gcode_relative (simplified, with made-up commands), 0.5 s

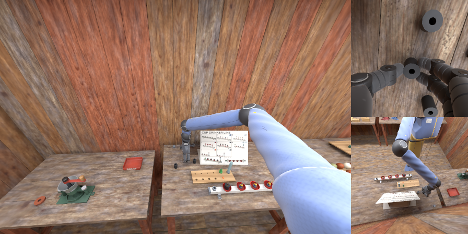R 841 -278 38, -1 -1 -100, -100 7 0, 21, tips 0 -21 176, 15 23 178, -15 23 178. Base. Camera 147 -28 888, 84 -20 -50, -23 -97 0

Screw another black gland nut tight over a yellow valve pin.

G91 G1 X-25.3 Y-10.8 Z22.0 A0.1 B0.1 C7.8 S6.5
M100 (thumb) 0.0 -1.0 0.5
M100 (index) 0.0 -1.0 -0.4
